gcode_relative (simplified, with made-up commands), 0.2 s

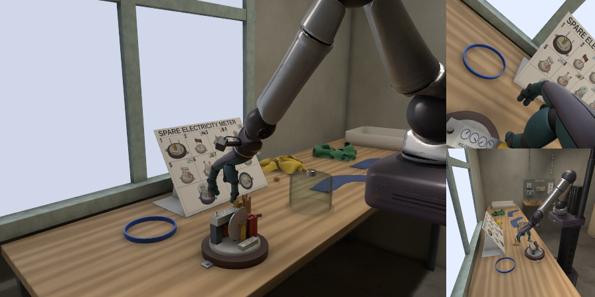R 488 229 117, 0 0 -100, 100 -5 0, 59, tips 17 14 124, 24 87 125, 7 88 125, -10 40 66, -21 39 60. Base. Camera -126 844 439, 69 -69 -21, -71 -71 -2

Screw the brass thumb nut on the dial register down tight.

G91 G1 X-0.7 Y-0.3 Z10.4 A0.0 B0.0 C0.0 S41.3
M100 (thumb) 0.1 3.4 0.5
M100 (index) 0.0 -6.6 0.0
M100 (middle) 0.0 -6.6 0.2
